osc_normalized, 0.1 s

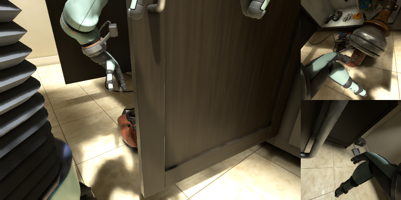R 438 76 499, 0 0 -100, 100 0 0, 81, tips 13 -10 103, 18 89 104, 3 90 105. L 237 370 299, 31 -35 -89, 1 -93 37, 81, tips 13 10 103, 18 -89 104, 4 -90 105. Camera 438 -109 494, -19 89 -42, 98 20 -3

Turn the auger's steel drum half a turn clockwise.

done
